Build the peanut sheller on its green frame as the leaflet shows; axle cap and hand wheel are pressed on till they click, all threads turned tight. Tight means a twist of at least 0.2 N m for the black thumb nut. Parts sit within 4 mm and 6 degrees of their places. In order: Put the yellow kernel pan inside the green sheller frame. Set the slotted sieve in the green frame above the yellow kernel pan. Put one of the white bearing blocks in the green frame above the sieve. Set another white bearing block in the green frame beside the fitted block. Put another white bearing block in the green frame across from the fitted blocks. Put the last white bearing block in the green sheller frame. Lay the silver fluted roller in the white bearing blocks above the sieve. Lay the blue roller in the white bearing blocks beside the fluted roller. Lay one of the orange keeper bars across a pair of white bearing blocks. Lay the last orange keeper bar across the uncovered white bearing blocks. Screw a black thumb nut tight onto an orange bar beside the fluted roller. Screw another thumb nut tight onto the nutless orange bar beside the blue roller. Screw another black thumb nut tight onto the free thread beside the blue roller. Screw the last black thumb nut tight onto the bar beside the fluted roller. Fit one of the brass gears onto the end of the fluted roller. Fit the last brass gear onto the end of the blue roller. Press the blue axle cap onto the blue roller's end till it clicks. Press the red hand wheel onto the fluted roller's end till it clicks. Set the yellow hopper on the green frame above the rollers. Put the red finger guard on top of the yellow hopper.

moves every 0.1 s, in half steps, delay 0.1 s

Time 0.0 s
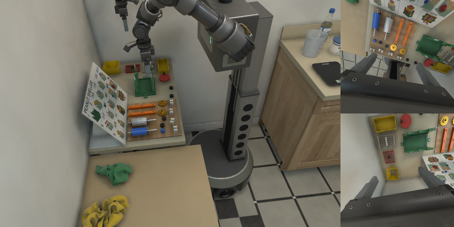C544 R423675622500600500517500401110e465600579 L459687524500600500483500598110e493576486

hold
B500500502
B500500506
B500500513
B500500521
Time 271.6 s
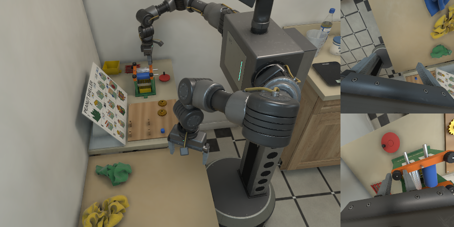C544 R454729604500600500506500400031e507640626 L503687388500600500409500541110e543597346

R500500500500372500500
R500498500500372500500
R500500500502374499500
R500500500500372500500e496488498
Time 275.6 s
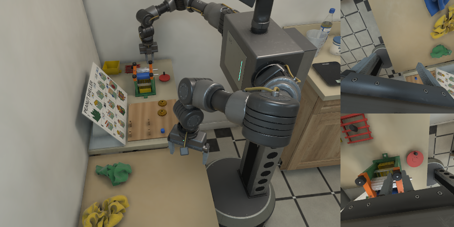C544 R454729604500600500600500503024e507640626 L503687388500600500409500541110e543597345

R499500498500626500500e500502500
R499500498500628500500e499492498
R499500498500626500500
R499500498500626500500
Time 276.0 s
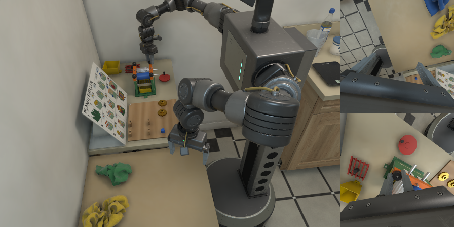C544 R455729604500600500566500425024e507640626 L503687388500600500409500541110e543597345

R499500498500626500500e501504502
R499500498500628500500e498490501
R497500499500628500500
R497500499500620500500
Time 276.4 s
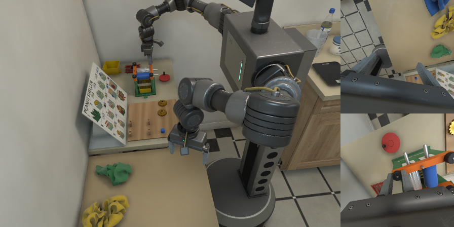C544 R455729604500600500484500401024e507640626 L503687388500600500409500541110e543597345

R498498501500578500500
R498498501500534500500
hold
hold
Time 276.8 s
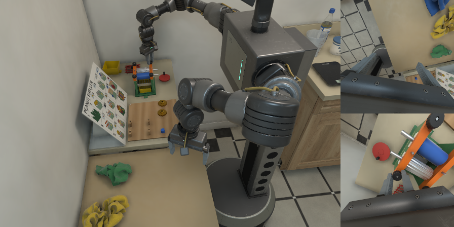C544 R455730604500600500434500425024e507641626 L503687388500600500409500541110e543597345

R498498501500496500510
R498498501500486500508
R498498501500446500500e499492498
R498498501500402500500
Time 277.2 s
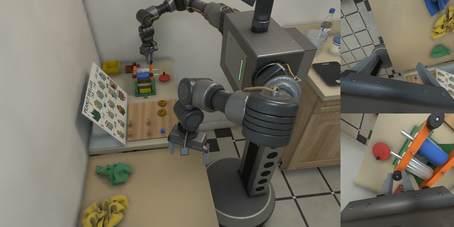C544 R455729604500600500436500423025e507641626 L503687388500600500409500541110e543597345

R500500500500378500500
R502500499500374500500e498488501
R502500499500376500500
R500500500501374502500
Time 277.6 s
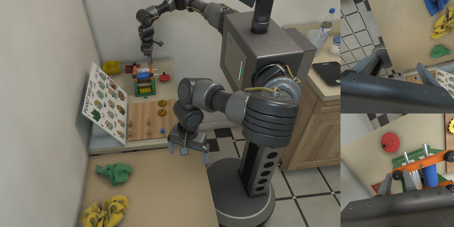C544 R454729604500600500505500400032e507639625 L503687388500600500409500541110e543597345

R500502500500372500500
R500498500500374500500e499488498
R500498500500372500500
R500498500501374502500
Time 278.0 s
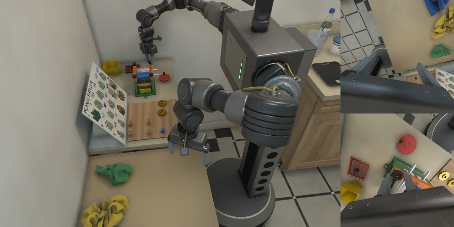C544 R454730604500600500580500440032e506637625 L503687388500600500409500541110e543597345

R500498500501376502500e499488498
R500502500500374500500
R500500500500374500500
R500500500500374500500
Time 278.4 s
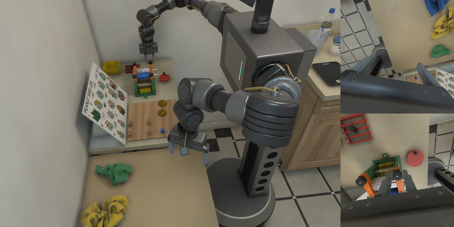C544 R454729604500600500597500523032e506635625 L503687388499600500409500541110e543597345

R500500500500376500500
R500500500500374500500
R502500499501376502500
R502498499501376502500e505504504
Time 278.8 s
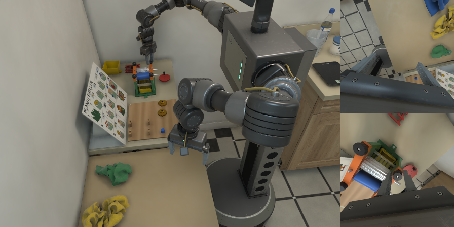C544 R454730604500600500554500584032e505634624 L503687388500600500409500541110e543597345

R500500500500374500500
R501500502500374500500
R500500500500374500500e500502500
R500500500500372500500
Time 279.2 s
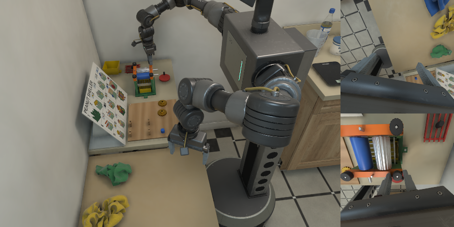C544 R454729604500600500460500592032e506634624 L503687388500600500409500541110e543597345

R500500500500374500500
R500498500500376500500
R500500500500374500500e501502502
R500500500500380500500
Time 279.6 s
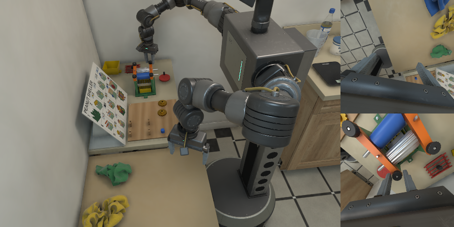C544 R454729604500600500404500529032e506634624 L503687388500600500409500541110e543597345

R500500500500422500500
R500500500500468500500
hold
hold
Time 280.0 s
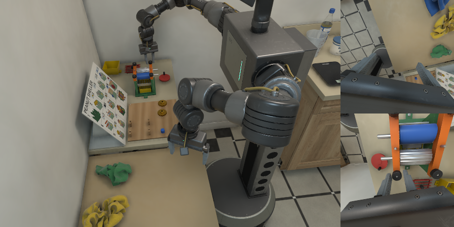C544 R454729604500600500404500472032e506634624 L503687388500600500409500541110e543597345

hold
R500498500500504500468
R500498500500516500500
R500500500500554500500
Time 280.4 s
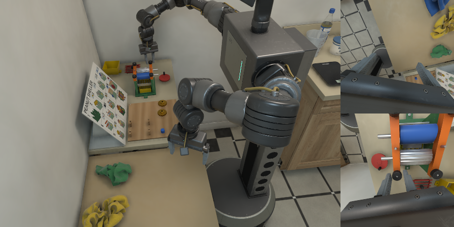C544 R454729604500600500404500473032e506634624 L503687388500600500409500541110e543597345

R500500500500596500500
R500500500500620500500
R500500500500626500500
R500500500500630500500e500504500
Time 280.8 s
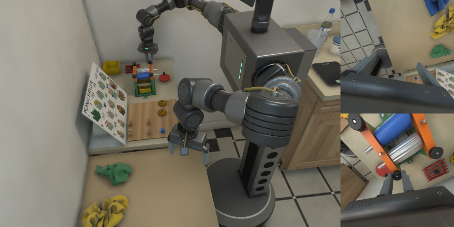C544 R454729604500600500407500538023e506636625 L503687388500600500409500541110e543597345

R500500500500628500500
R500500500500628500500
R500500500500628500500
R500500500500626500500
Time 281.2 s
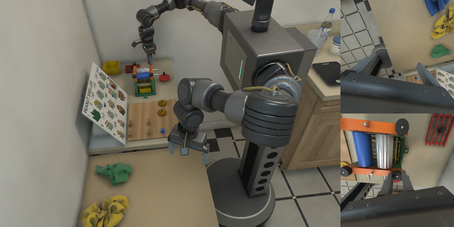C544 R454729604500600500471500596023e506637625 L503687388500600500409500541110e543596345

R500500500500628500500
R500500500500628500500
R500500500500626500500e500502500 Le501500502
R500500500500626500500
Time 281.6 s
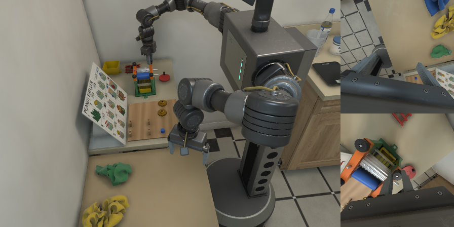C544 R454729604500600500556500583023e507640626 L503687388500600500409500541110e543596345

R500500500500626500500e500496500
R500500500500626500500
R500500500500626500500e500500500
R500500500500626500500
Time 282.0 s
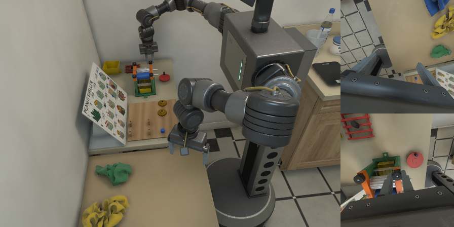C544 R454729604500600500598500521023e507640626 L503687388500600500409500541110e543597346

R500500500500628500500e500498500
R500500500500630500500e498492497
R500500500500626500500
R500500500500628500500
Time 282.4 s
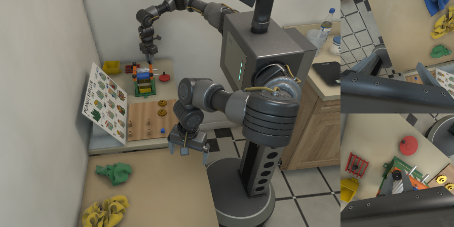C544 R454730604500600500578500438023e507639625 L503687388500600500409500541110e543597346

R500500500500628500500e501506502
R500500500500630500500e500496500
R500500500500622500500
R500500500500580500500
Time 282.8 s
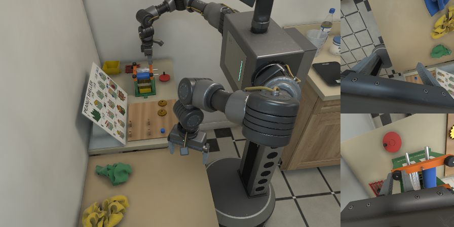C544 R454730604500600500491500400023e507640625 L503687388500600500409500541110e543597346

R500500500500534500500
hold
hold
R500500500500504500512
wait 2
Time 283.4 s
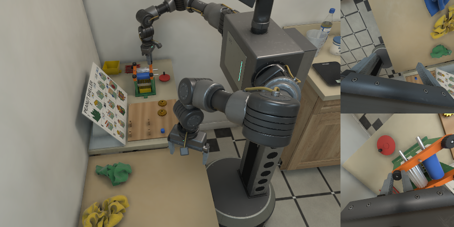C544 R454730604500600500469500405022e507640625 L503687388500600500409500541110e543597346

hold
hold
hold
R501474495e502482503
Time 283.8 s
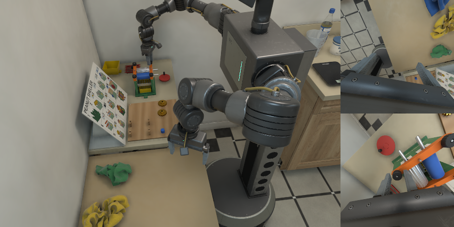C544 R454730604500600500467500405034e507640625 L503687388500600500409500541110e543597346

R505454488500494500500e503466501
R504454479498468501503e502466499
R509478476500438500500e498484497
R508490474500418500500e499488498
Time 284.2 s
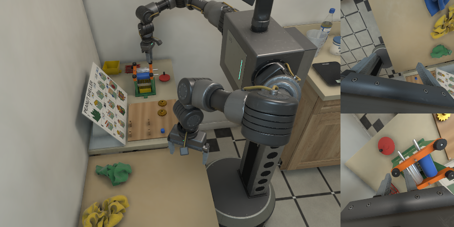C544 R455723602500600500475500403034e507636626 L503687388500600500409500541110e543597345

R507498477500410500500
R508500474500406500500
R508500467500408500500
R512500458500410500500
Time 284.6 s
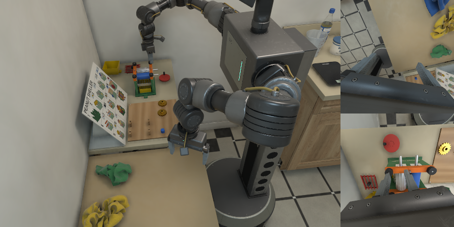C544 R456722597500600500535500406037e507634625 L503687388500600500409500541110e543597346

R515500451500408500500e486490488
R517500446500408500500e481488483
R515498440500408500500e476490479
R518500433500408500500e475492478
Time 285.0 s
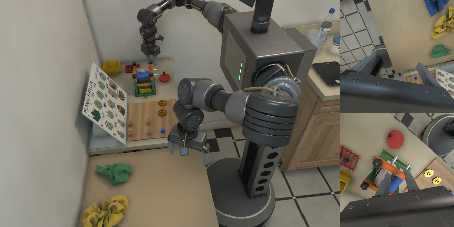C544 R459722589500600500579500439037e504632623 L503687388500600500409500541110e543597346

R520500428500408500500e469492472
R521498429500408500500e469490472
R520498435500408500500e470486469
R519502442500408500500
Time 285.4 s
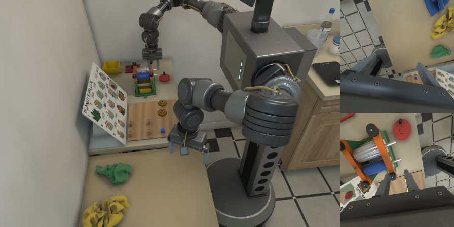C544 R463722574500600500600500507037e498630618 L503687388500600500409500541110e543596346

R516502444500408500500
R515504447499408498500
R516508449499408498500
R514512452500408500500e473496470
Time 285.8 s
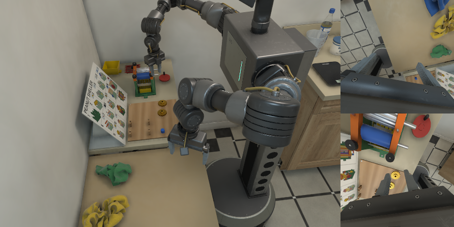C544 R466722564500600500581500559037e492629611 L503687388500600500409500541110e543597346

R513514455500408500500e472496465
R512518458500408500500e473508467
R513526460500408500500e474522469
R513552455500414500500
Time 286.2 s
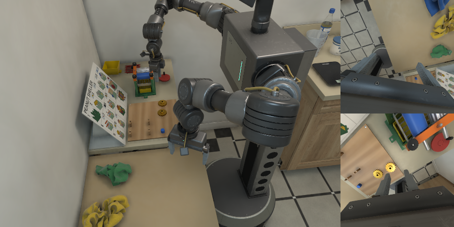C544 R469725554500600500529500596037e487629604 L503687388500600500409500541110e543597346

R514582452500424500500
R512592458500438500500
R507584473498454501500
R504566484498468501500
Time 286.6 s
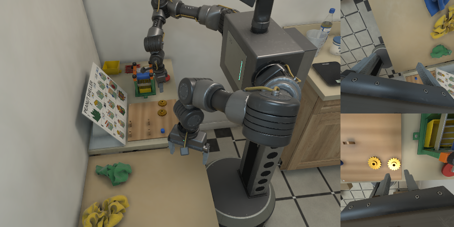C544 R471739544500600501468499595037e480639596 L503687388500600500409500541110e543597346

R503548493498480501500
R501526497500490500500
hold
hold
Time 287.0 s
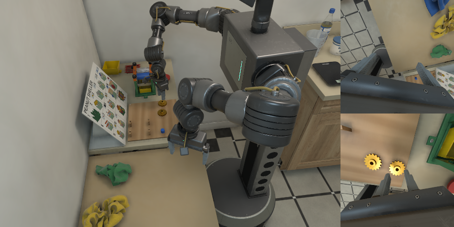C544 R472750542500600500453500588037e478647592 L503687388500600500409500541110e543597346

hold
R500512500
R501528502e498512497
R503538501
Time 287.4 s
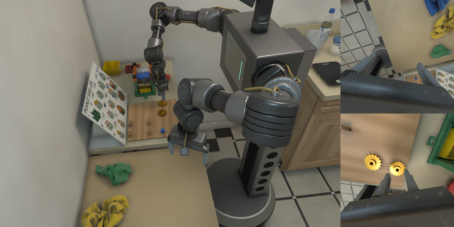C544 R472750542500600500453500588037e478647592 L503687388500600500409500541110e543597346

R500538500
R500534500
R501526502
hold
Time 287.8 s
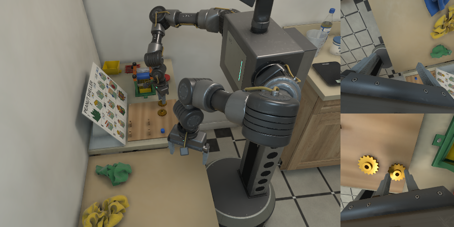C544 R472757542500600500453500588037e478652591 L503687388500600500409500541110e543597346

R500504500
hold
hold
hold
R500500500500500500463
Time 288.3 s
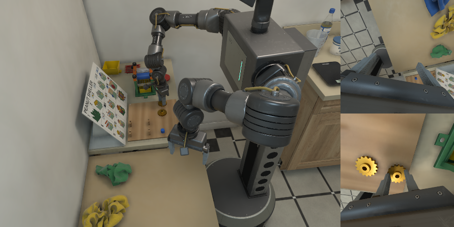C544 R472760542500600500453500588037e478653590 L503687388500600500409500541110e543597346

hold
hold
hold
hold
hold
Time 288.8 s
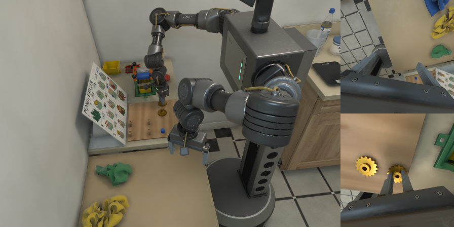C544 R472760542500600500453500588022e478653590 L503687388500600500409500541110e543597346

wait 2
R506478506497500502500
R511458514490500506500
R522444529475500517500
R532444542462500530500
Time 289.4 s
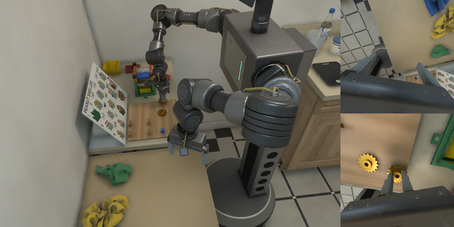C544 R473755544497600496453502588022e480651595 L502687387500600500409500541110e543597346

R538450556454500539500
R539456565455500545500
R529466564460504550500
R517470560463506555500
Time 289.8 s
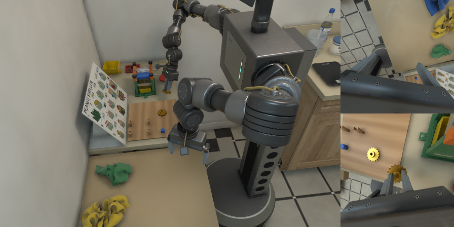C544 R480746553475592470451514586022e510651627 L503687388500600500409500541110e543597346

R505476560468510556500
R499482566474514558500
R496486572479518559500
R492488577482522560500e510544497
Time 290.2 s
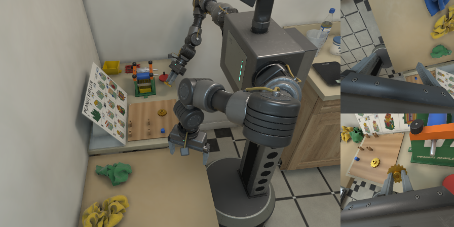C544 R482741567439564454451515586022e539651640 L503687387500600500409499540110e543597346

R486488578486526559500
R485488576488530558500
R482486567494530552500e492594475 L500500500
R479490554495530543500e506590475
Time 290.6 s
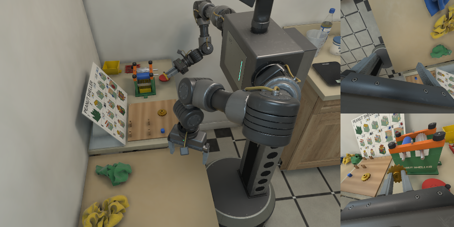C544 R479739582412531463463506593022e539662638 L503687388500600500409500541110e543597346

R477492548495530535500e527580479
R477494544496528533500e544576481 L502500499
R476494542498528529500e557568482
R477496532501524521500e544554483
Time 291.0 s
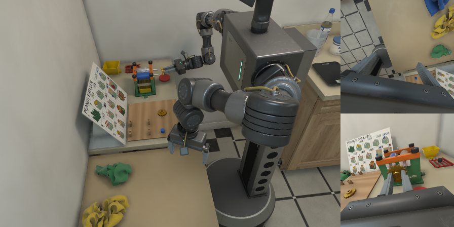C544 R474737592402508481481501598022e543678634 L503687388500600500409500541110e543597346

R477498520500518512500e524538486
R485498509500508507500
hold
hold
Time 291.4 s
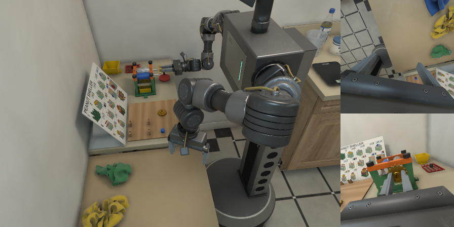C544 R470736596400500491491500600022e549686632 L503687388500600500409500541110e543597346

hold
hold
hold
R489500497
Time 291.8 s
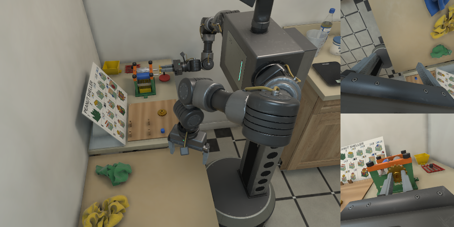C544 R471736596400500491491500600022e549686631 L503687388500600500409500541110e543597346

R480500498500502500500
R473498497e499504498
R474498499e502504499
R476498498e503504498
